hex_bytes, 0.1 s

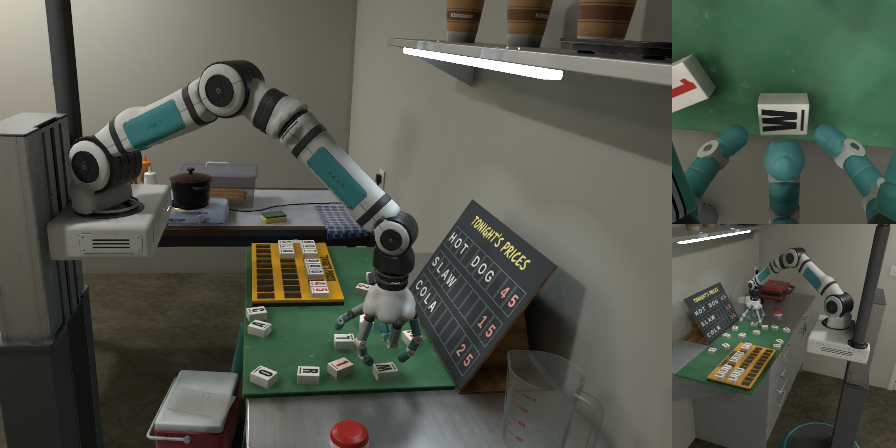R 127 597 979, 0 100 0, 77 0 -63, 99, tips 0 -119 127, 112 -36 129, 19 26 147, 13 -17 93, -35 -12 147. Base. Camera 653, 2 32 95, 100 -5 0

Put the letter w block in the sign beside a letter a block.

80480A841800800800604800800800800800800800800800800800800800800800800800800
